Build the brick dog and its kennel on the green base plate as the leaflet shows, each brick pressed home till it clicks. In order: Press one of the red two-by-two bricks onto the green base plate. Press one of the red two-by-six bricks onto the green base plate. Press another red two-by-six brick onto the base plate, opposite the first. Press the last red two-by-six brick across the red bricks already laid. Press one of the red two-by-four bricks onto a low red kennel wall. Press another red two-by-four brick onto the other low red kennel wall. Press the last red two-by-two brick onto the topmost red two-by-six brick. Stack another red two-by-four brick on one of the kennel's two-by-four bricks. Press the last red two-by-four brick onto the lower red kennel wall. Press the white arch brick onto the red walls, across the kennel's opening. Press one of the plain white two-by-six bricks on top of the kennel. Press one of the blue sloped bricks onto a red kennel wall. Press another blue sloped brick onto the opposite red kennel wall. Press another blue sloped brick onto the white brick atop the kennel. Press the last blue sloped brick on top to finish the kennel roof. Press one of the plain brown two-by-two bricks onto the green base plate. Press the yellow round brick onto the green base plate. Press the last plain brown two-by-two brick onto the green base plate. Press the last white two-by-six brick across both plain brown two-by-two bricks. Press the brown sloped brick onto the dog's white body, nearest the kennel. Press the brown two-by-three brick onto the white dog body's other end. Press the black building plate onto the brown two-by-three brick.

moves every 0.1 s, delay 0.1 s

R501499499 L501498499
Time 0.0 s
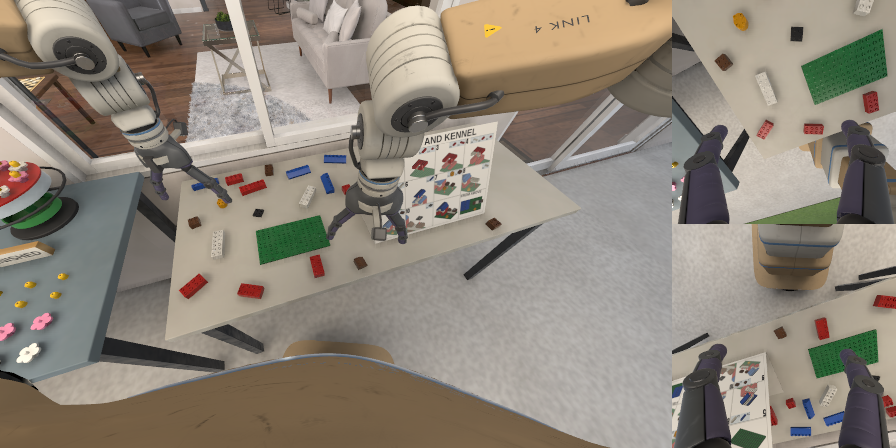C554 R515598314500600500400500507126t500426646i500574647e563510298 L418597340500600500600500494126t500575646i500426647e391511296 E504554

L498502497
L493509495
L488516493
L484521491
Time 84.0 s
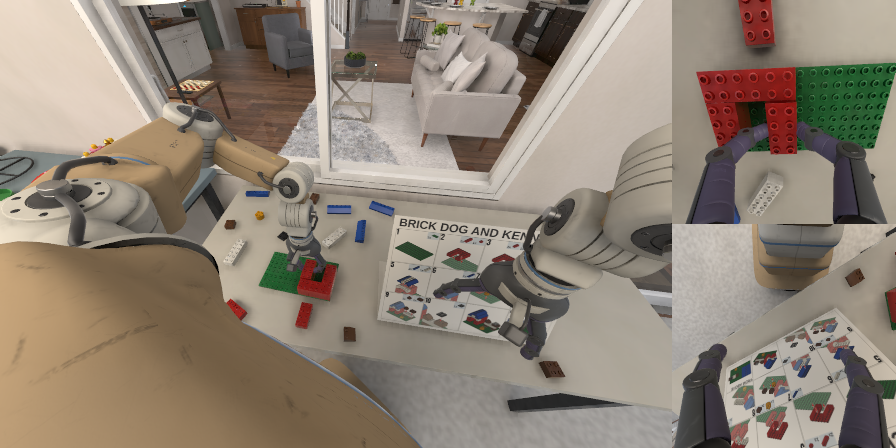C548 R561600286500600500426500567126t500426646i500574647e589512244 L478648340502600500402502522025t500519645i500478646e433551351 E542548

L500500499
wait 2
L500502499
L500505499
L500507498t500473487
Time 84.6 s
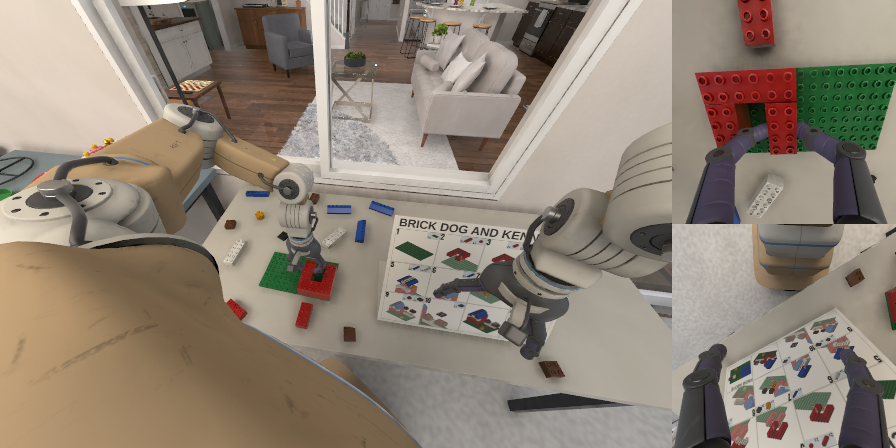C548 R561600286500600500426500567126t500426646i500574647e589512244 L478649340502600500402502522024t500519645i500478646e433551351 E542548

L499509498
hold
L499506498t500471486i500542477
hold
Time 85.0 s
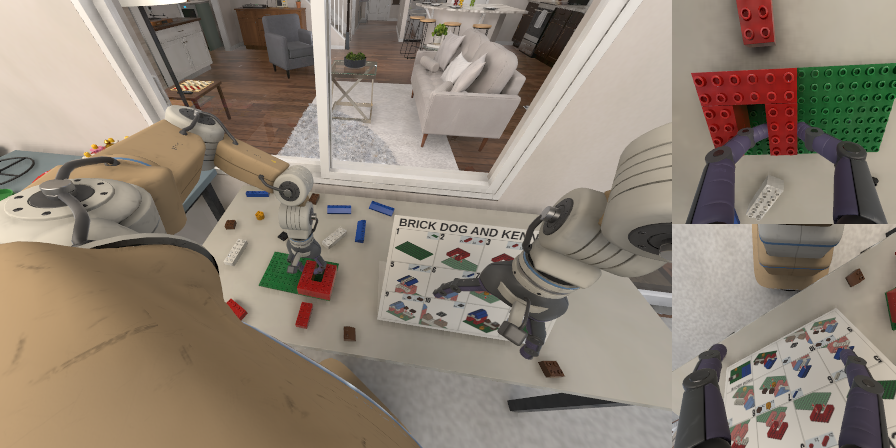C548 R561600287500600500426500567126t500426646i500574647e589512244 L478650340502600500402502522024t500519645i500478645e433552351 E542548

hold
L500501498t500485494i500523491
L501497498t500501500i500501500
L502497498t500502500i500498500
L501496499t500503500i500496500
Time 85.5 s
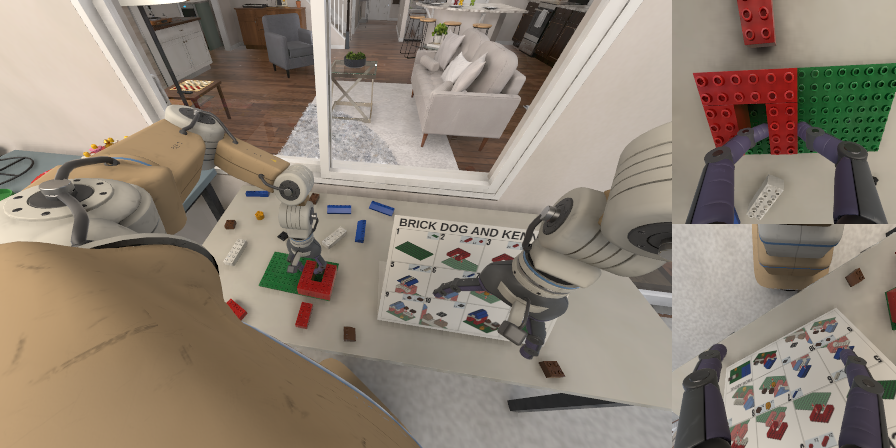C548 R561600286500600499426500567126t500426646i500574647e589512244 L478650340502600500402502522027t500522645i500478646e433552351 E542548

L500488500t500506500i500494500
L499481504t500508500i500493500e497488501
L495483518t500506501i500496501e492486500
L491489532
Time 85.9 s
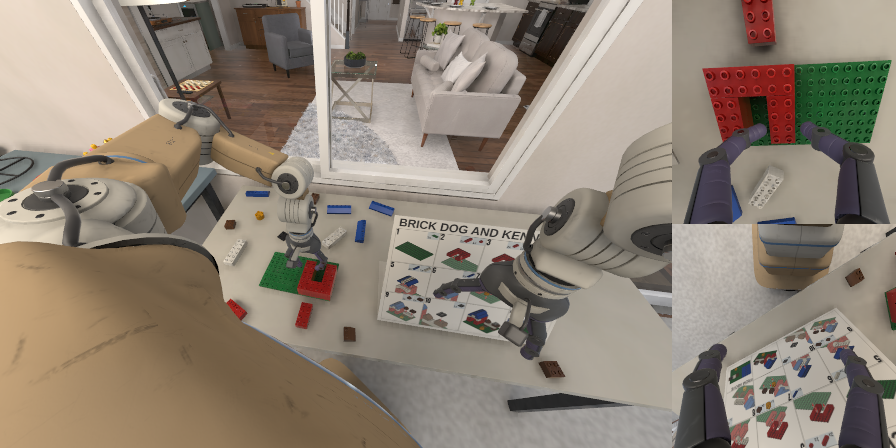C548 R561600286500600500426500567126t500426646i500574647e589512244 L478646341502600500402502522038t500527645i500472646e432549351 E542548

L488494542
L488497547
L489499546
L490501539
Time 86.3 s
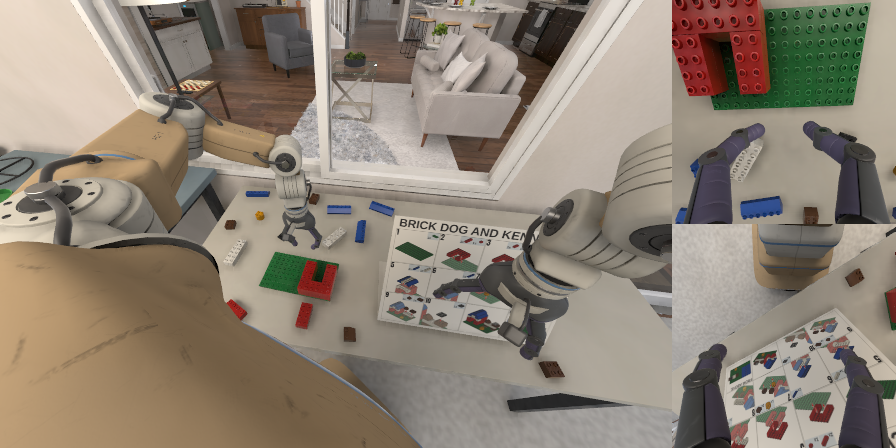C548 R561600286500600500426500567126t500426646i500574647e589512244 L473643361502600499402502522043t500530646i500470647e427546350 E542548

L491503531
L494505522
L497504511
L499500502
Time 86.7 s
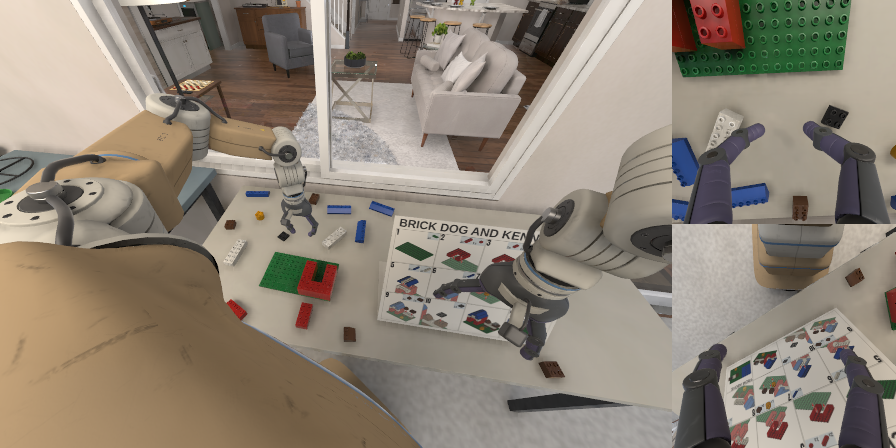C548 R561600286500600500426500567126t500426646i500574647e589512243 L470646373502600499402502522043t500530646i500470647e429547350 E542548

hold
hold
hold
hold
B503499495
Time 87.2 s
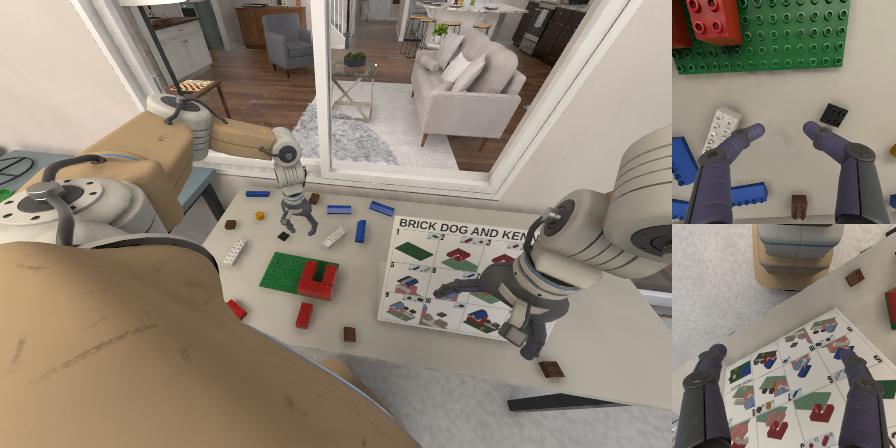C548 R561600286500600500426500567126t500426646i500574647e589512243 L470646374502600500402502522043t500530646i500470647e429547351 E542548

B508497484
B512494473
B517492462
B522490452
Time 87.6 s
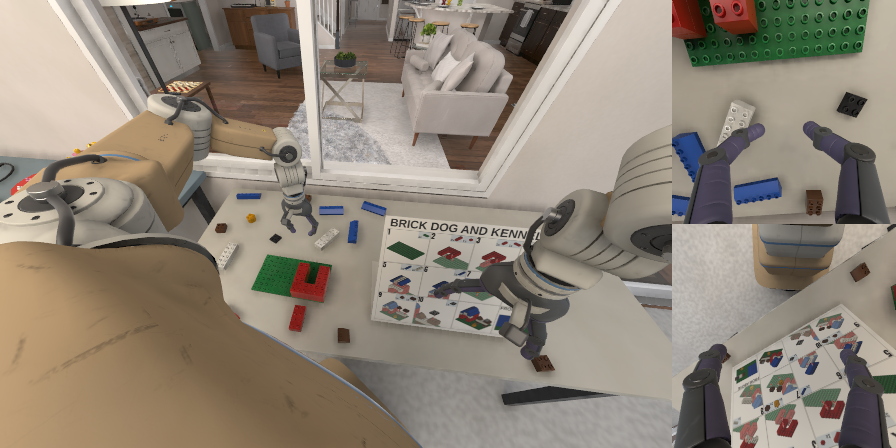C548 R562600286500600499426500567126t500426646i500574647e590512243 L470646374502600500402502522043t500530646i500470647e430547351 E542548

B525488443
B528486436
B532484429
B533484427
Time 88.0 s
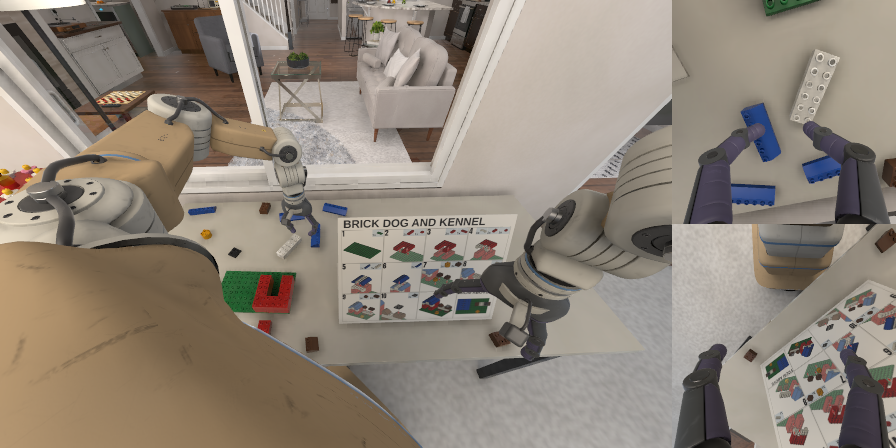C548 R561600286500600499426500567126t500426646i500574647e592512242 L470646374502600500402502522043t500530646i500470647e435547353 E542548

B534483422
B535482421
B535482422
B533483425
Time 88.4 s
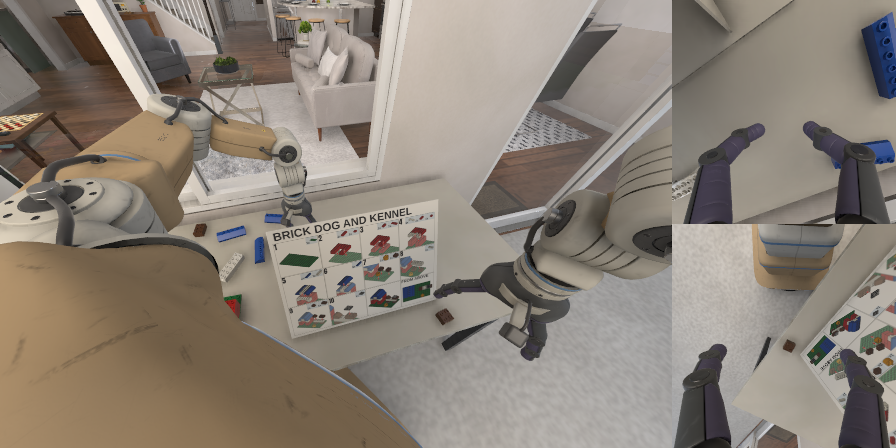C548 R561600286500600500426500567126t500426646i500574647e590512243 L470646374502600500402502522043t500530646i500470647e430547350 E542548

B530485431
B528487437
R498498498 B525488443
B521490453
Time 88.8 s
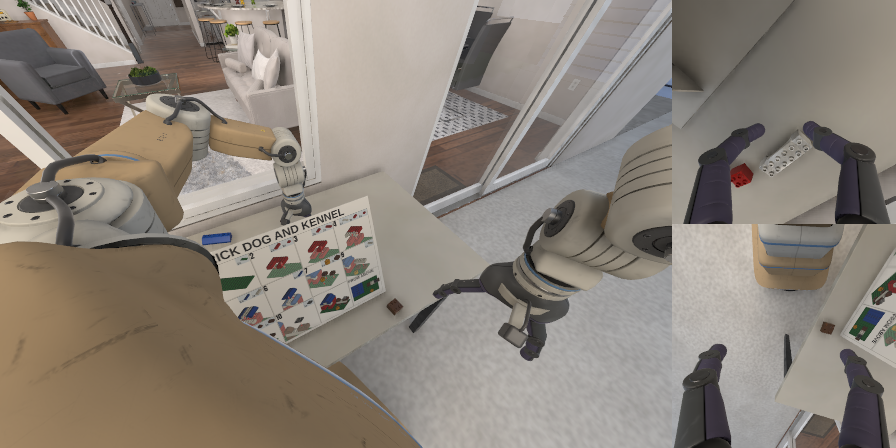C548 R561600286500600500426500567126t500426646i500574647e589512243 L470646374502600500402502522043t500530646i500470647e429547350 E542548

B517492464
B511495475
B506497485
hold
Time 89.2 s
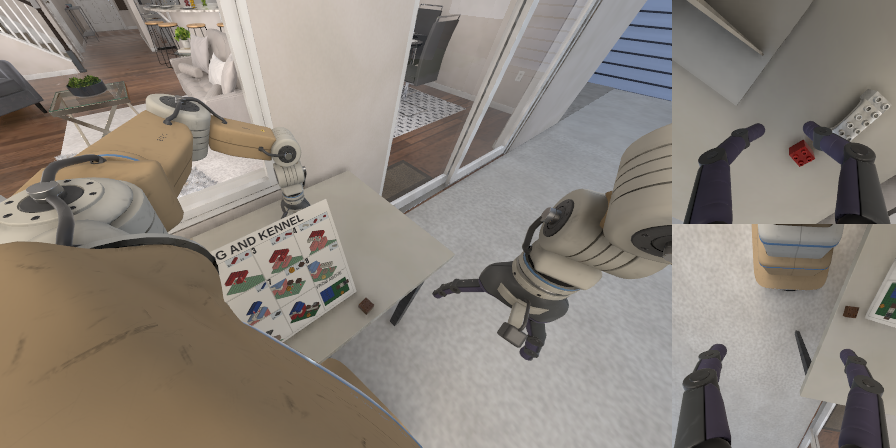C548 R560600286500600500426500567126t500426646i500574647e588512243 L469646374501600500402502522043t500530646i500470647e428547350 E542548

hold
hold
hold
L499497506500507500500t500501500i500499500
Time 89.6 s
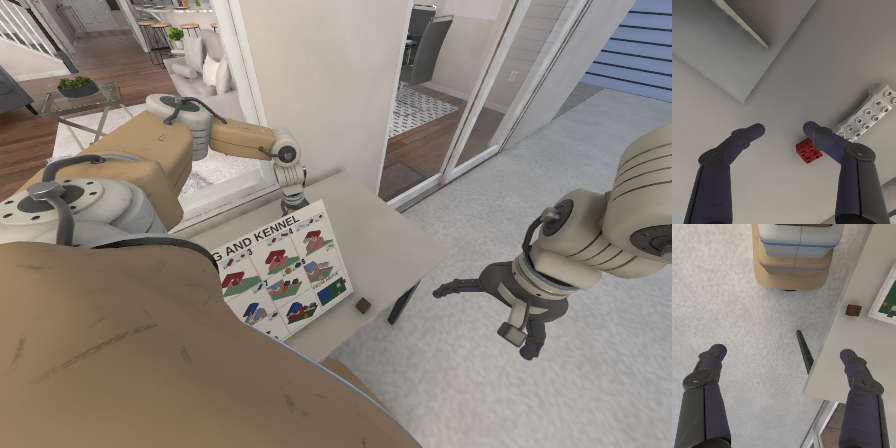C548 R561600286500600500426500567126t500426646i500574647e589512244 L470646374502600500402502522043t500530646i500470647e429547351 E542548

L497496515500515500500
L496495521501522501500
L495495525501526501500
L495495526501527501500
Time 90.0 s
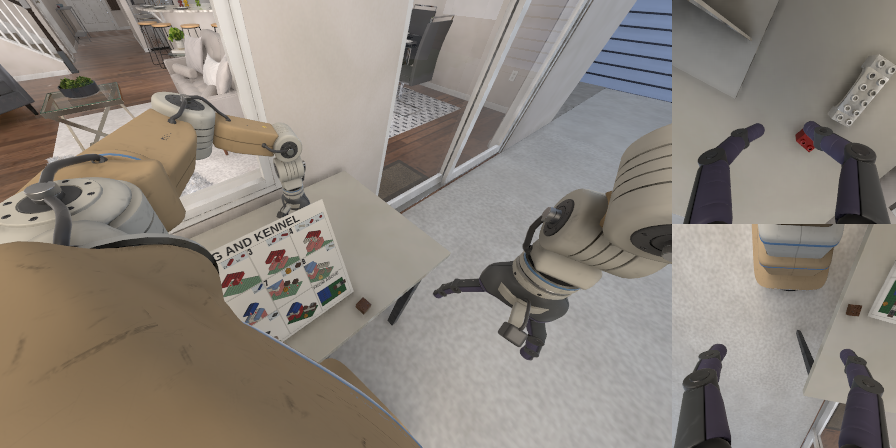C548 R561600286500600500426500567126t500426646i500574647e589512243 L469645380501600499409501541045t500531646i500470647e432546351 E542548

L495495525501526501500
L495495522501523501500
L497495518501518501500
L499496509501510500500
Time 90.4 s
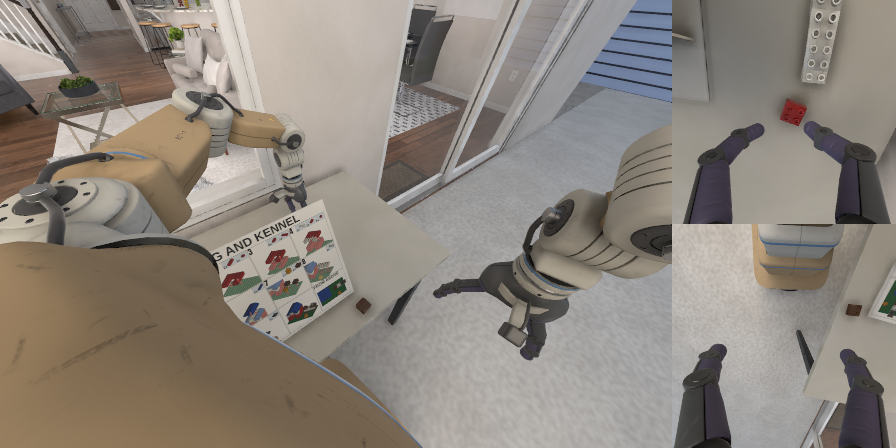C548 R561600286500600500426500567126t500426646i500574647e589512243 L466644391500600499431501572045t500531646i500470647e439546352 E542548

L499498501
hold
hold
hold
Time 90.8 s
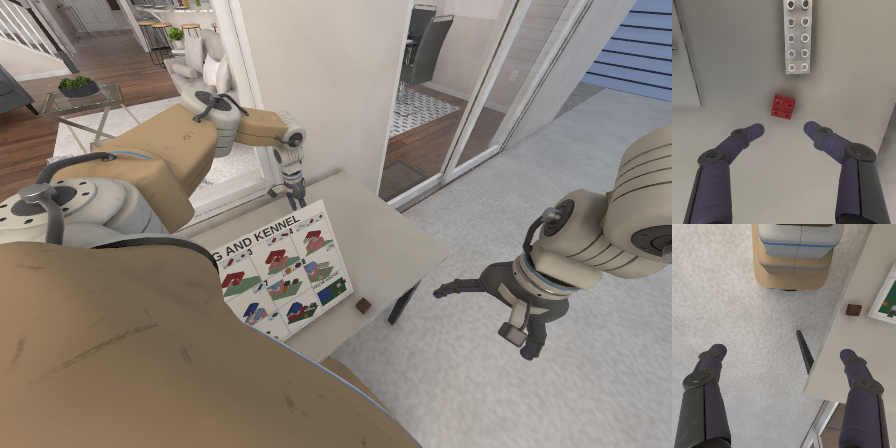C548 R561600286500600500426500567126t500426646i500574647e589512243 L466643394500600500438500578045t500531646i500470647e441546353 E542548

hold
L501498498
hold
L501497497
hold
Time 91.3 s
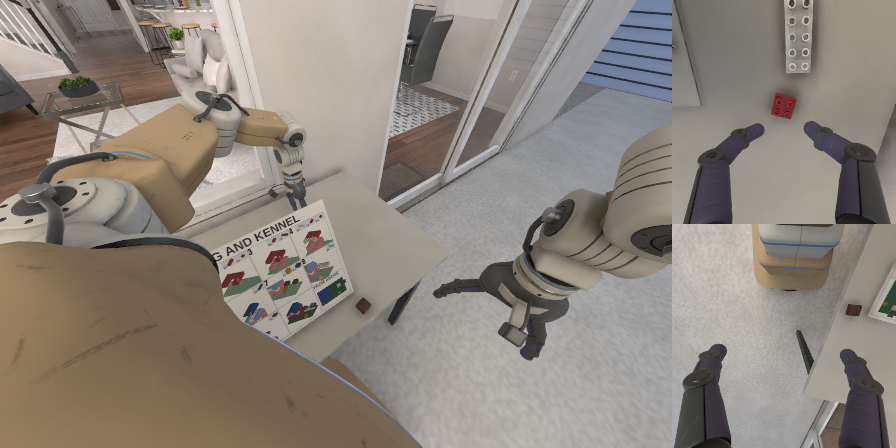C548 R561600286500600500426500567126t500426646i500574647e589512243 L466643394500600500438500578045t500531646i500470647e442546353 E542548

L500498498
hold
L498502497500505500500
L495510495500512500500
L494517494500517500500
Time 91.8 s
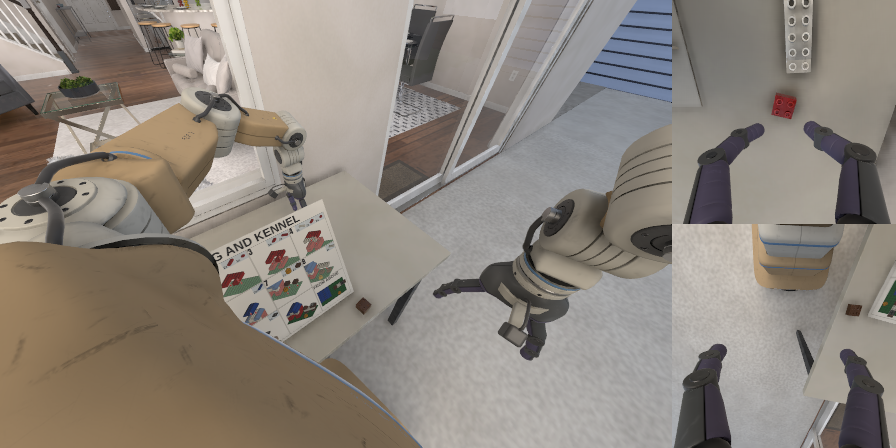C548 R561600286500600500426500567126t500426646i500574647e589512243 L466643394500600500438500579045t500531646i500470647e441546353 E542548

L495521495500519500500
L498520496501515500500
L499515497501507500500
L499509498
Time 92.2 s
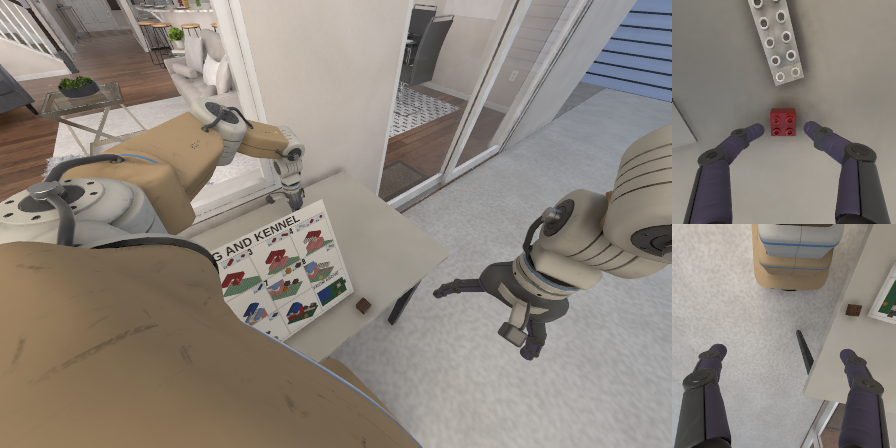C548 R561600286500600500426500567126t500426646i500574647e589512243 L464653392500600500461500592045t500531646i500470647e443550352 E542548

L500503499
L500499498
hold
Lt500495500i500505500
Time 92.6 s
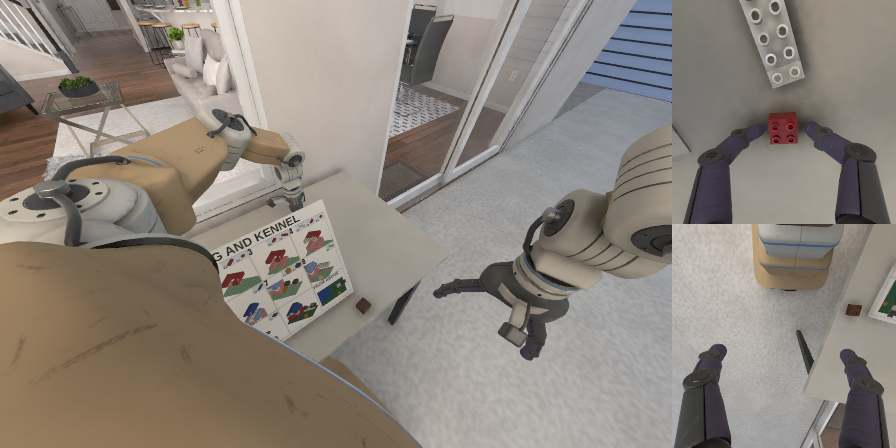C548 R561600286500600500426500567126t500426646i500574647e589512243 L464656392500600500463500593045t500531646i500470647e444552352 E542548

hold
Lt500495500i500505500
Lt500495500i500505500
Lt500495500i500505500
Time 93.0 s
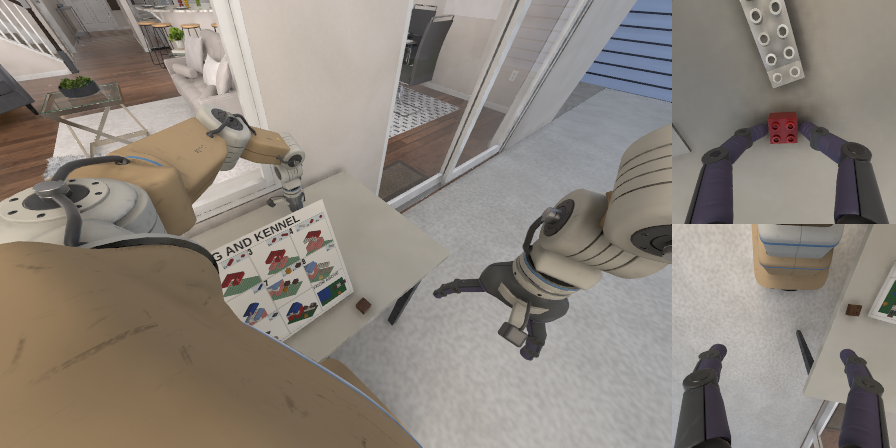C548 R561600286500600500426500567126t500426646i500574647e589512243 L464656392500600500463500593036t500526646i500474647e443552352 E542548

Lt500495500i500505500
Lt500498500i500505500
Lt500489496i500516494
Lt500478490i500532485
Lt500469484i500542475
L500494498
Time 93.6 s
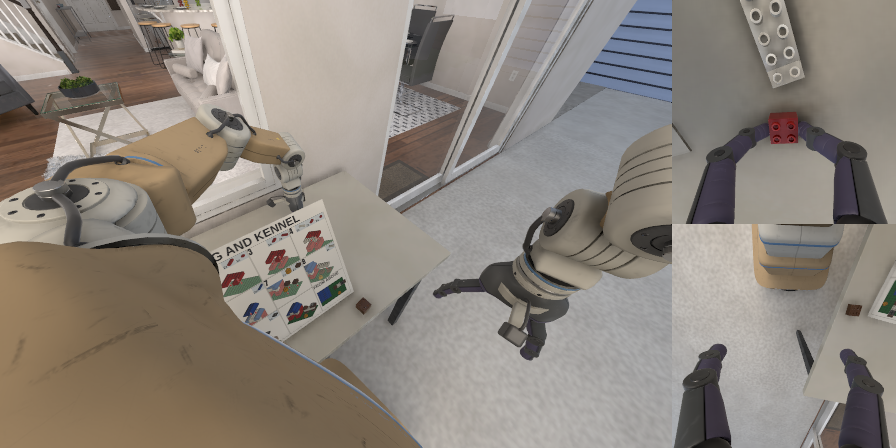C548 R561600286500600500426500567126t500426646i500574647e589512243 L464656392500600500463500593026t500521646i500479646e443552352 E542548

L500487498i500542475
L500481495
L502477491t500471486
L503479484e489485501
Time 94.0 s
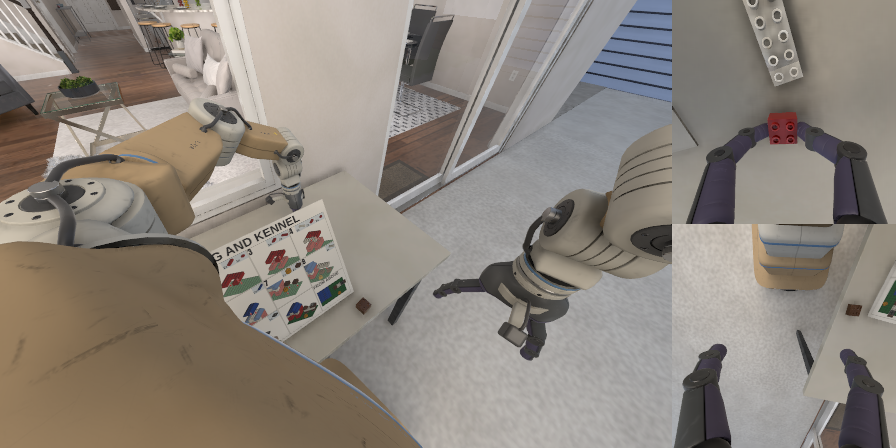C548 R561600286500600499426500567126t500426646i500574647e589512243 L464652392500600500463500593025t500520645i500479646e441549352 E542548

L505485478e490486500
L506490476e490493499
L505494478e493497499
L503496484e497500500
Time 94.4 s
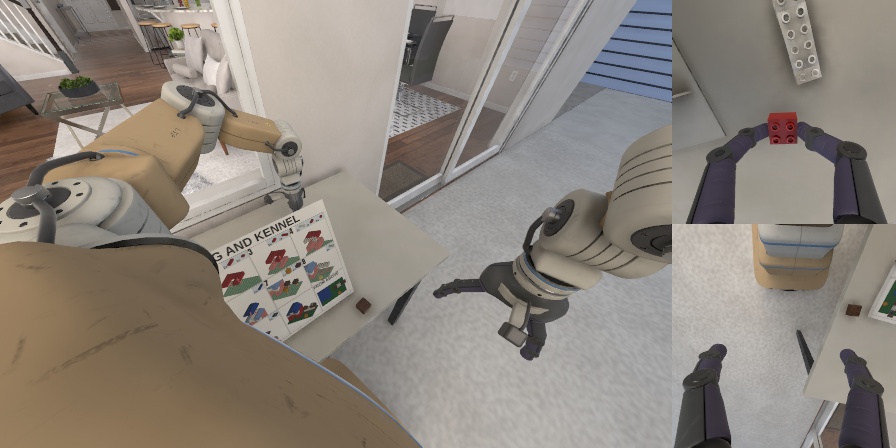C548 R561600286500600499426500567126t500426646i500574647e589512243 L466645384500600501463499593025t500520645i500479646e434543352 E542548

L502497492
hold
hold
hold
hold
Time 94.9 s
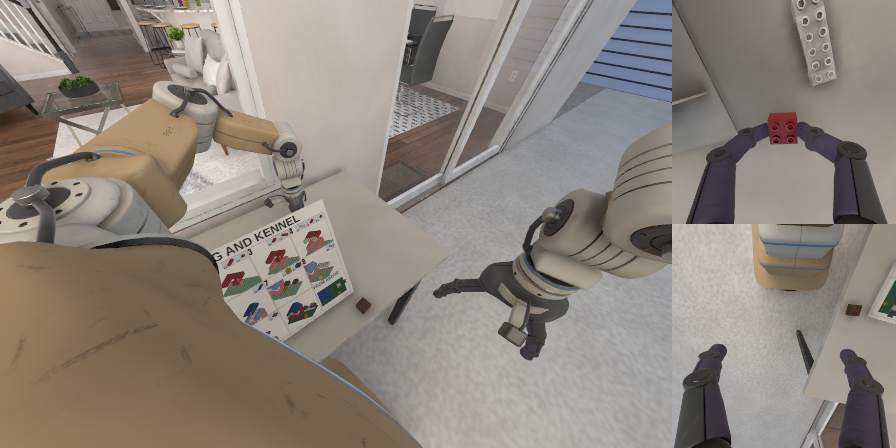C548 R561600286500600500426500567126t500426646i500574647e589512243 L467645380500600500463500593025t500520645i500479646e433543352 E542548

B499500502
L500498498 B495500510
B489500521
B484500532
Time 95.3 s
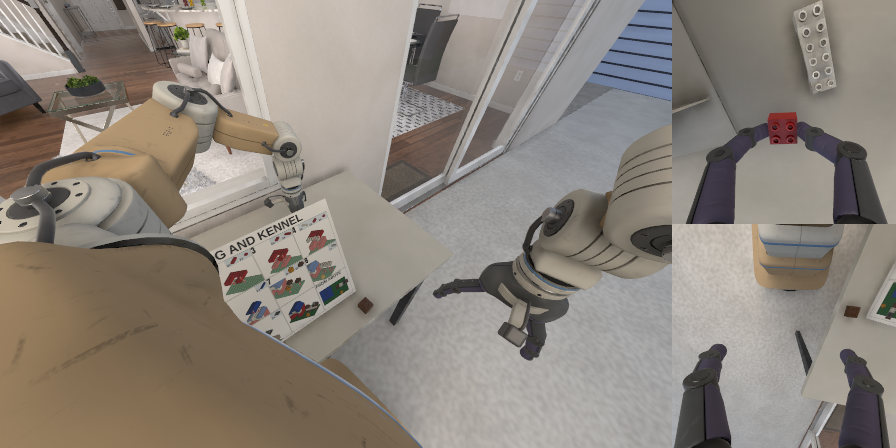C548 R560600286500600499426500567126t500426646i500574647e589512242 L467645380500600500463500593025t500520645i500479646e433543352 E542548

B479500542
B473500553
B469500561
B466499568
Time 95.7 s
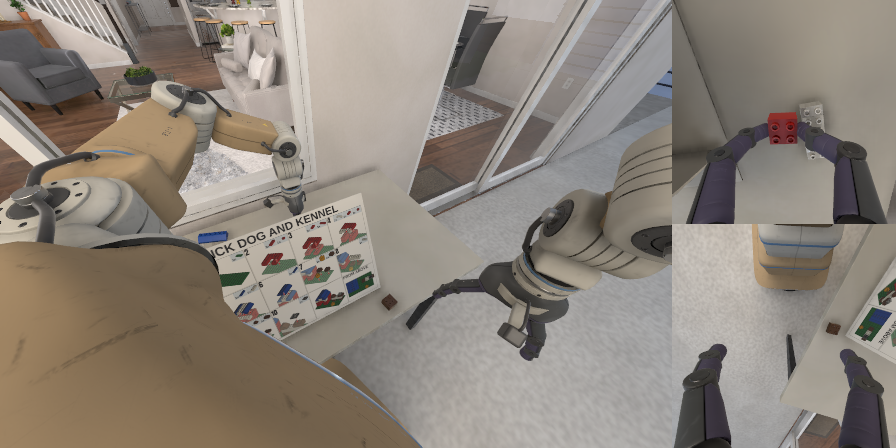C548 R560600286500600499426500567126t500426646i500574647e590512242 L467645380500600500463500593025t500520645i500479646e436543354 E542548

B463499573
B461499576
B461499578
B461498577
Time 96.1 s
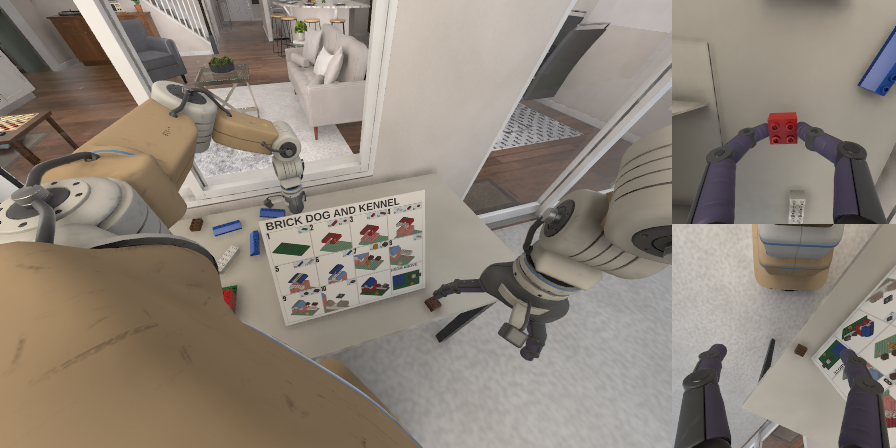C548 R561600286500600499426500567126t500426646i500574647e591512242 L467645380500600500463500593025t500520645i500479646e438543355 E542548

B462498575
R501499498 B463499574
B466500567
B469500560
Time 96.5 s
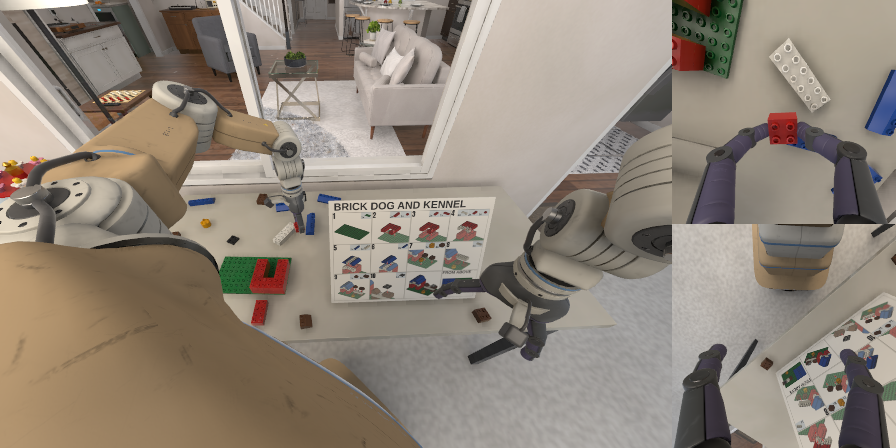C548 R561600286500600499426500567126t500426646i500574647e591512242 L467645380500600500463500593025t500520645i500479646e437543355 E542548

B474499552
B479499543
B484500532
B489500521
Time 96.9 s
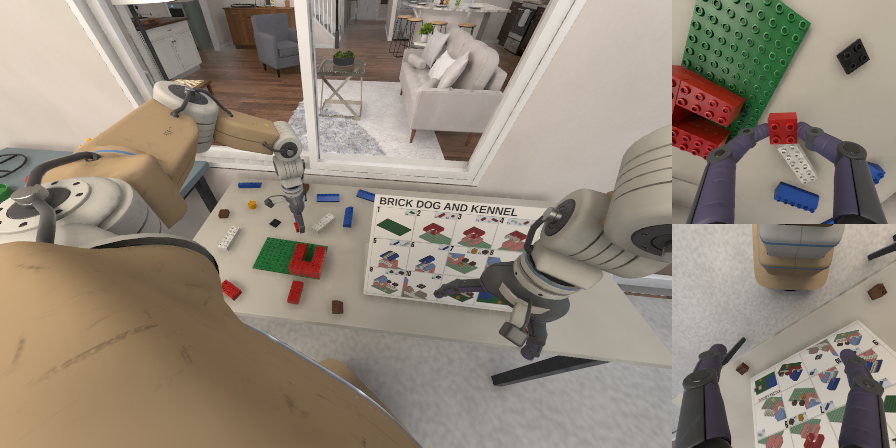C548 R561600286500600500426500567126t500426646i500574647e590512244 L468645380500600500463500593025t500520645i500479646e433543352 E542548

B495500509
hold
hold
hold
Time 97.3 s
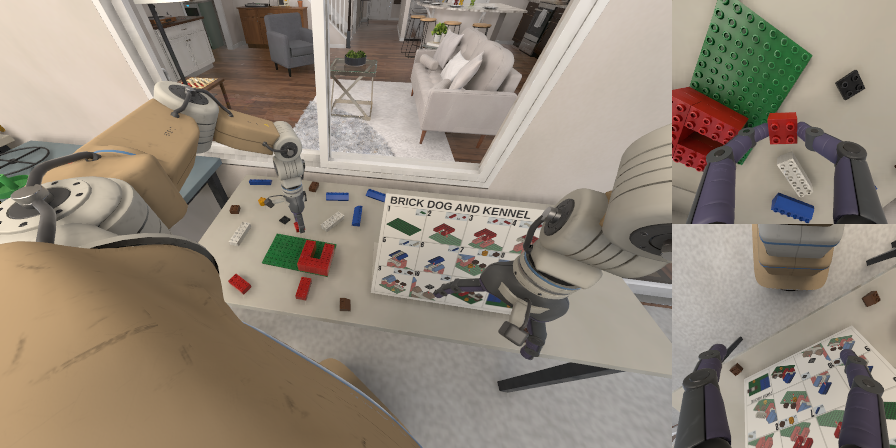C548 R561600286500600499426500567126t500426646i500574647e589512244 L468645380500600500463500593025t500520645i500479646e433543352 E542548

hold
L500489497500504500500
L502482494500508500500
L507483482500511500500
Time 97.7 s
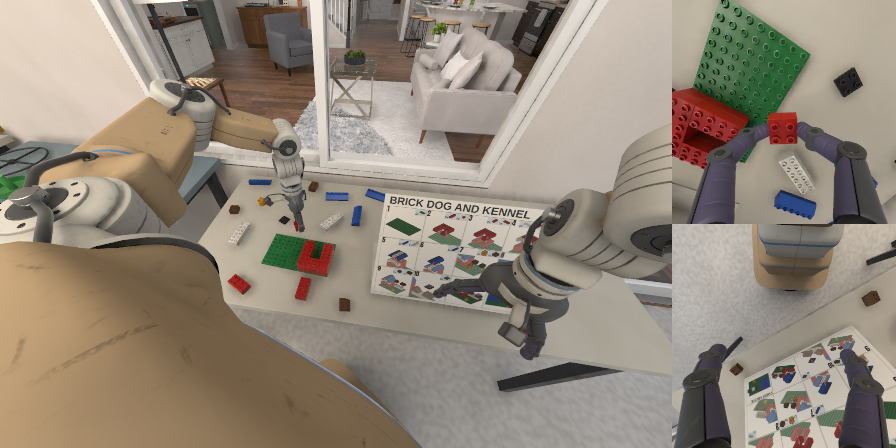C548 R561600286500600500426500567126t500426646i500574647e589512243 L467642380500600500467500594025t500520645i500479646e432542351 E542548

L513488470500515500500
L517493461500518500500
L520496455500520500500
L520498455500519501500
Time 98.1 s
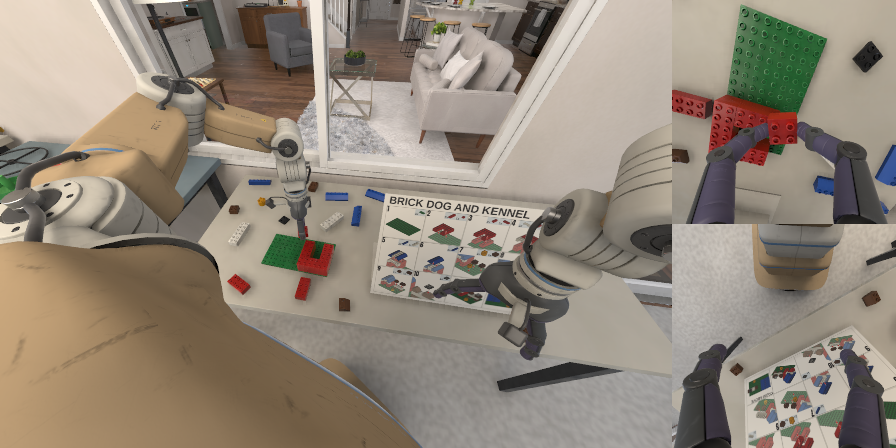C548 R561600286500600499426500567126t500426646i500574647e589512243 L473638367500600501490499599025t500520645i500479646e430540351 E542548

L518500459499518501500
L515500465499516500500e515500503
L512501471499513500500e516498503
L508503480500509500500e511500502
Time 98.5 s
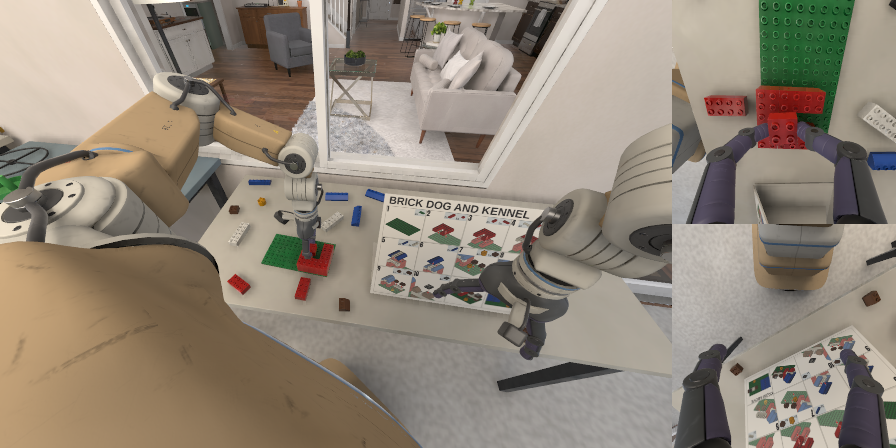C548 R561600286500600499426500567126t500426646i500574647e589512244 L481639350500600501516499599025t500520645i500479646e435540352 E542548

L505505488500506500500
L502503494499504500500
hold
hold
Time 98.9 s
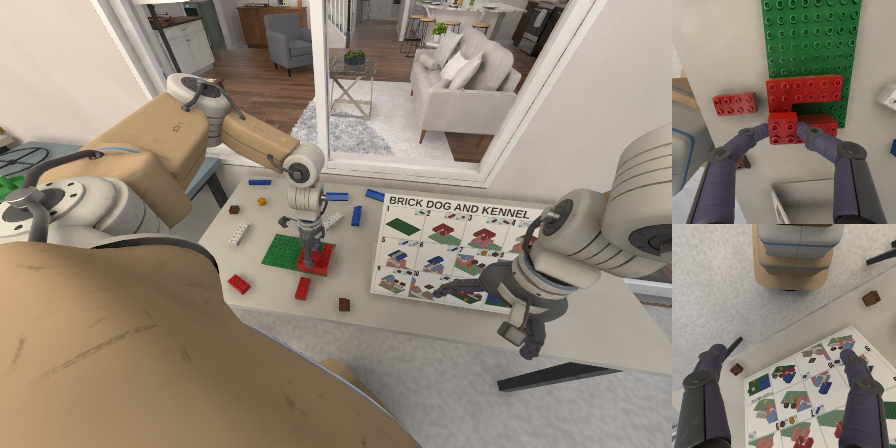C548 R561600286500600500426500567126t500426646i500574647e589512244 L482641346500600500524500597025t500520645i500479646e439541353 E542548

hold
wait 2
L499499499
hold
L499499499
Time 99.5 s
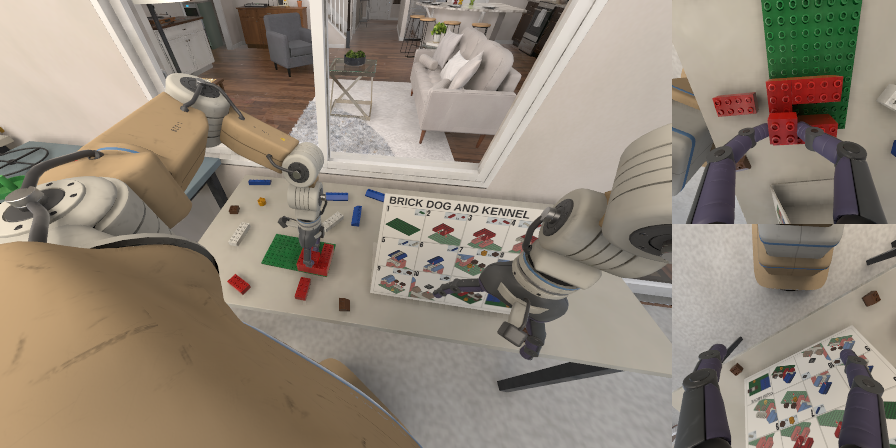C548 R561600286500600500426500567126t500426646i500574647e589512244 L482641346500600500524500597025t500520645i500479646e439541353 E542548

hold
L500498499
hold
L499499498500499500500
L497501498499498500500
L496503498
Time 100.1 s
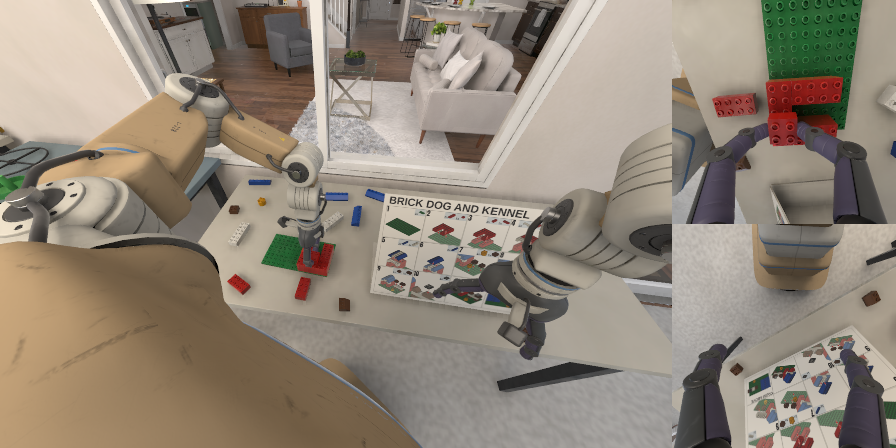C548 R561600286500600500426500567126t500426646i500574647e589512244 L482641346500600500524500597025t500520645i500479646e438541353 E542548

L498504498
L500503498500500501500
L500502498
L500502499500500500500
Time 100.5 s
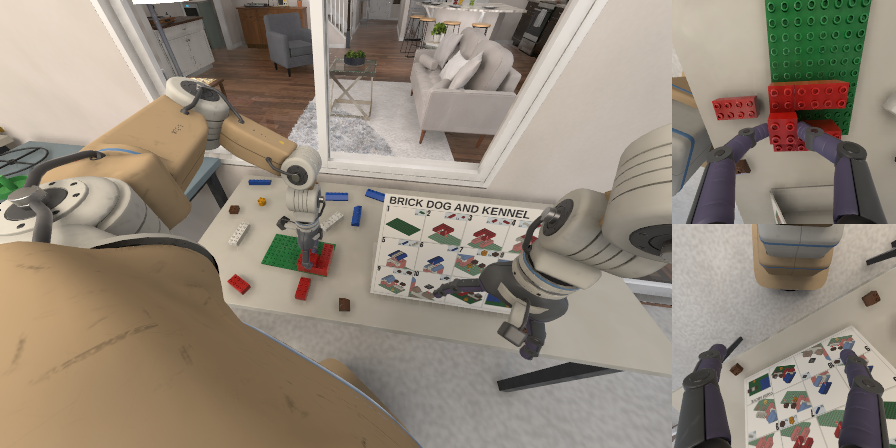C548 R561600286500600500426500567126t500426646i500574647e589512244 L481643346499600499522502597025t500520645i500479646e438542353 E542548

L500502499
hold
hold
L500500498
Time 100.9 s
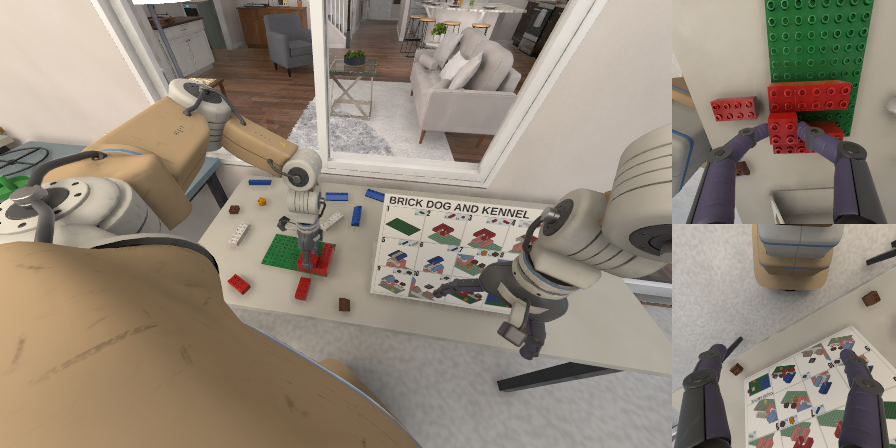C548 R561600286500600500426500567126t500426646i500574647e589512244 L481644346499600499522502597025t500520645i500479646e439543353 E542548

L500500497
hold
hold
L500500497
hold
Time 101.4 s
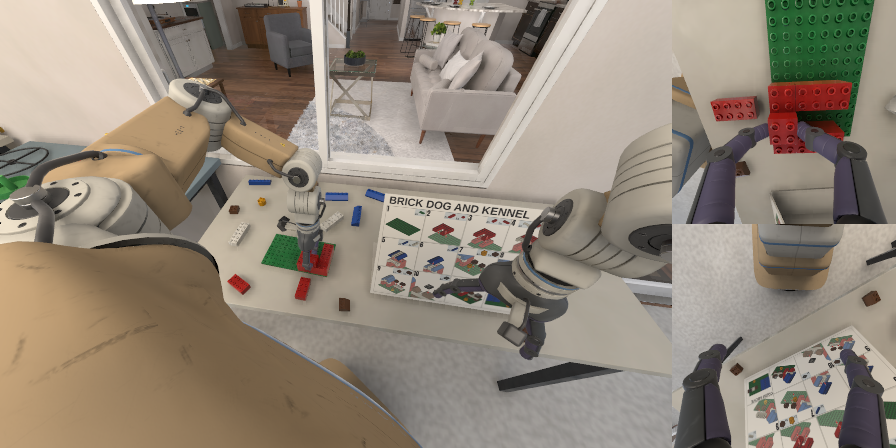C548 R561600286500600500426500567126t500426646i500574647e589512244 L481644346499600499522501597025t500520645i500479646e439543353 E542548

L500499497
hold
hold
hold
L500503498
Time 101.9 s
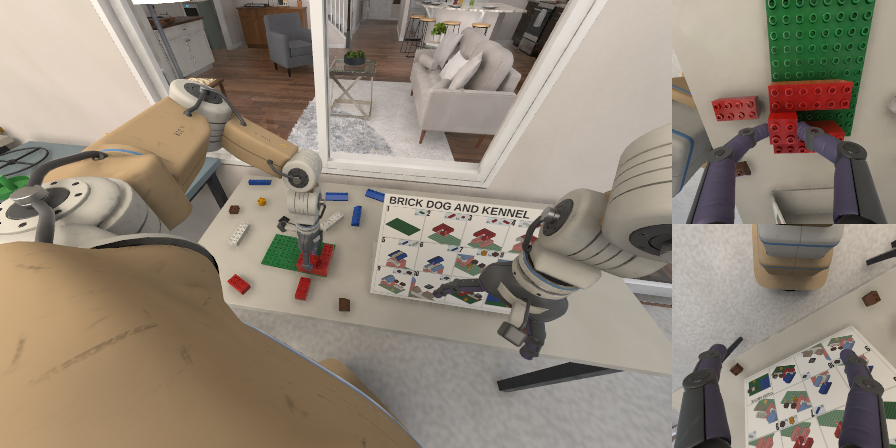C548 R561600286500600500426500567126t500426646i500574647e589512244 L481644345499600499522502597025t500520645i500479646e439543353 E542548

L500506498
hold
hold
L500500498t500478491i500534483
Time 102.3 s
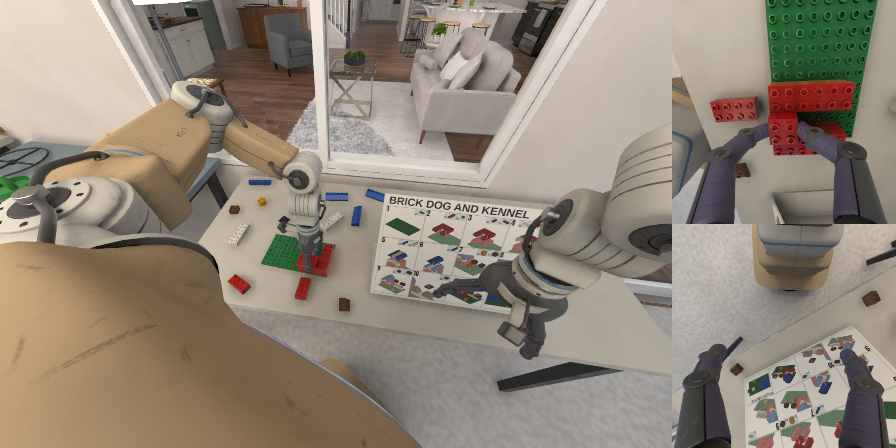C548 R561600286500600500426500567126t500426646i500574647e589512244 L481645346499600499522501597024t500520645i500479646e439543353 E542548

L500498498t500492497i500513496
L500497498t500501500i500499500
L500496498t500503500i500497500
L500489498t500504500i500495500
L499482497t500502500i500499500
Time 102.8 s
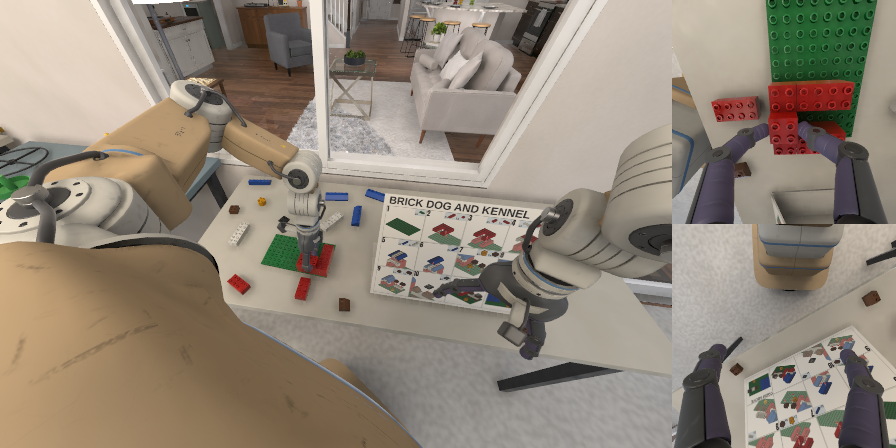C548 R561600286500600499426500567126t500426646i500574647e589512244 L481645345499600498522502597029t500523645i500477646e439543353 E542548

L496478490t500508500i500492500
L494478482t500518500i500482500
L490485471501500500500
L488495464501499500500t500512500
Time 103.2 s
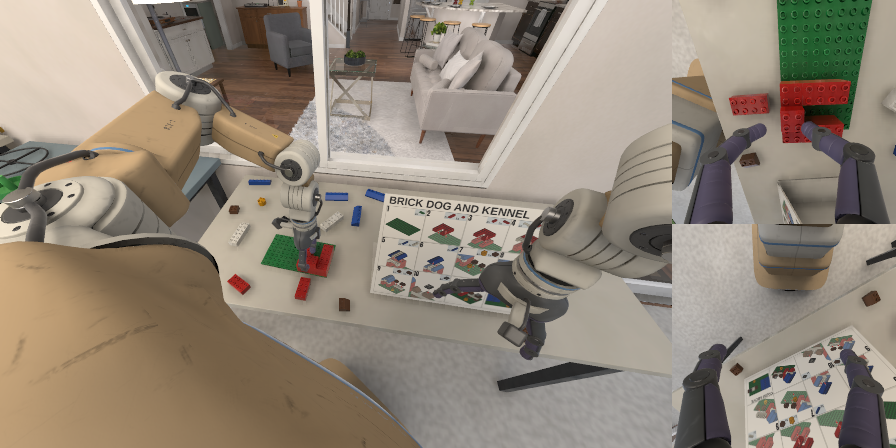C548 R561600286500600500426500567126t500426646i500574647e589512244 L480638342499600499522501597039t500528646i500472646e435539352 E542548

L488505466
L491512473500500500500
L495516485500500499500e505509500
L499516494e503508500
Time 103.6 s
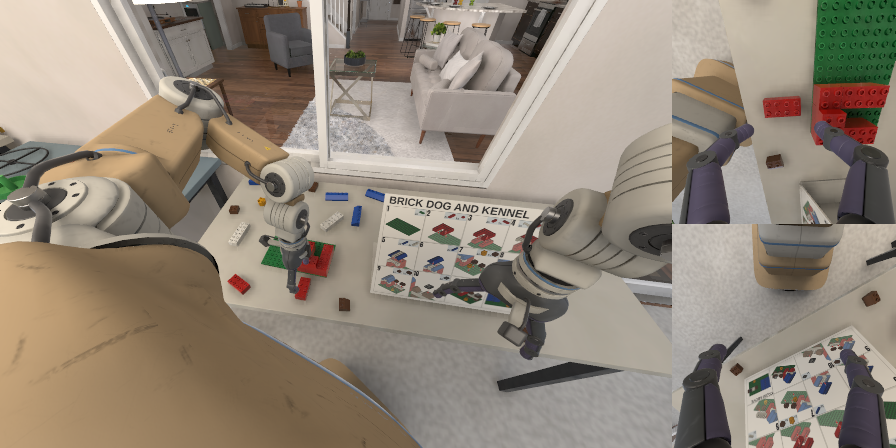C548 R561600286500600500426500567126t500426646i500574647e589512244 L475638328500600500522500598069t500543646i500457646e436542353 E542548

L500510498
hold
hold
hold
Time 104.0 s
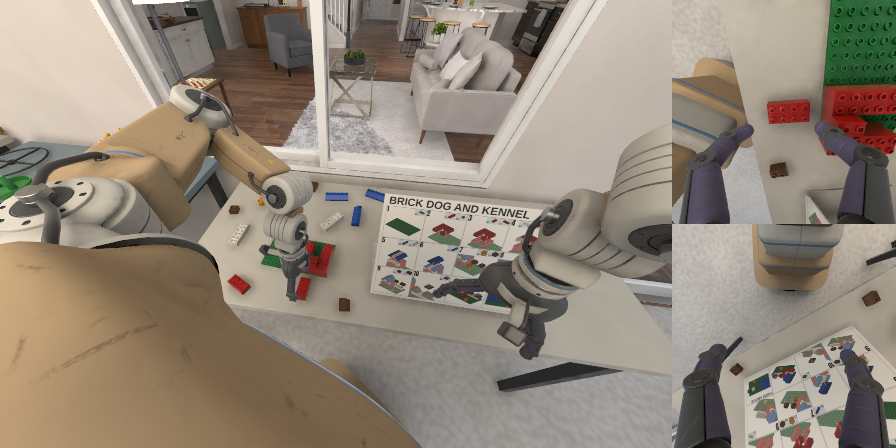C548 R561600286500600499426500567126t500426646i500574647e589512244 L474644327500600500521500598070t500543646i500457646e437545352 E542548

L500506502500499500500
L500514505
L500519504500499500500
L500521502501498500500
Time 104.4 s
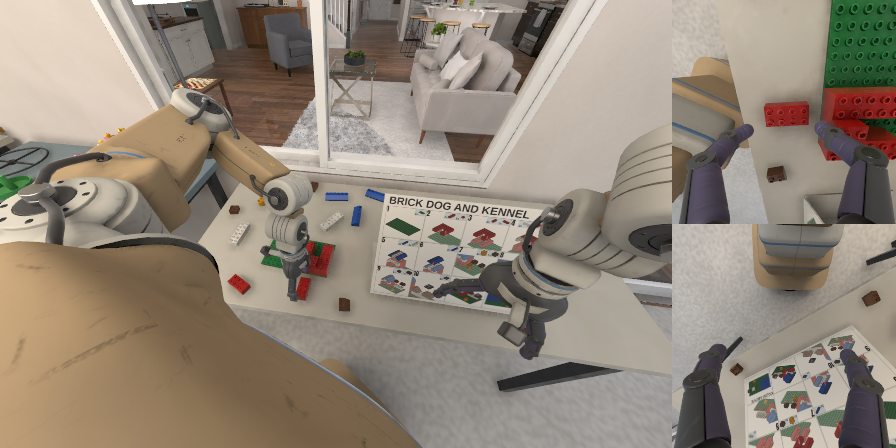C548 R561600286500600500426500567126t500426646i500574647e589512244 L474647328500600500521500598070t500543646i500457646e437547352 E542548

L500517500
L500512499
L500506499
Lt500501501
